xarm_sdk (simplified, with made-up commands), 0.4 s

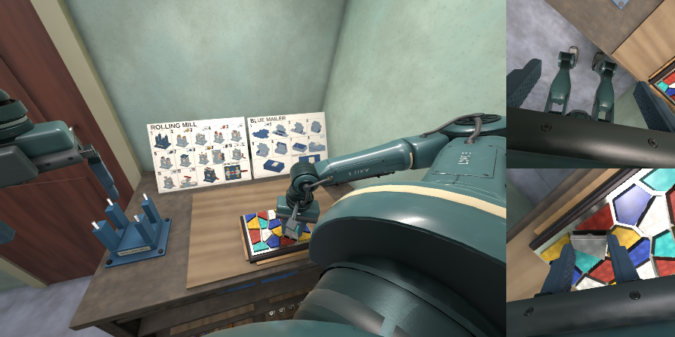R 257 -357 77, 0 0 -100, 77 63 1, 39. L 415 44 336, 0 0 -100, 0 -100 0, 110. Base. Head -41 35. Camera 96 -58 533, 62 -54 -57, -66 -75 0
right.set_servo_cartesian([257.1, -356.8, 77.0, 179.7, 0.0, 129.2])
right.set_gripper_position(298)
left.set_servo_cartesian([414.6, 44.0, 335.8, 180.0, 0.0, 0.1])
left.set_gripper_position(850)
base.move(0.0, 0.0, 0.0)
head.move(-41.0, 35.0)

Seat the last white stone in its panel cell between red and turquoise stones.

right.set_servo_cartesian([258.2, -356.7, 68.1, 179.7, 0.0, 128.7])
right.set_gripper_position(221)
left.set_servo_cartesian([414.5, 44.1, 335.9, 180.0, 0.0, 0.1])
base.move(0.1, 0.0, 0.0)
